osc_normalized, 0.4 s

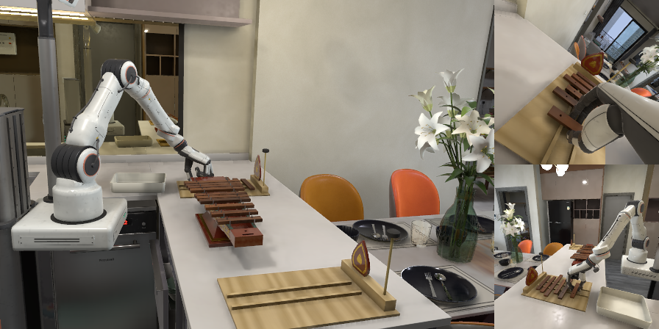R 448 545 32, 3 1 -100, 99 16 3, 22, tips 21 45 177, 33 88 178, 9 87 178, -14 57 93, -30 56 84. Base. Camera 444 -1320 589, 12 96 -24, 99 -11 5

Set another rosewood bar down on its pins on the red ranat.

[0.003, -0.006, 0.047, 0.000, 0.000, 0.000, 0.93, 0.008, 0.102, -0.040, -0.006, -0.060, -0.021, -0.002, -0.061, -0.024, 0.000, -0.001, -0.035, 0.006, 0.006, -0.043, 0.000, 0.000, 0.000]
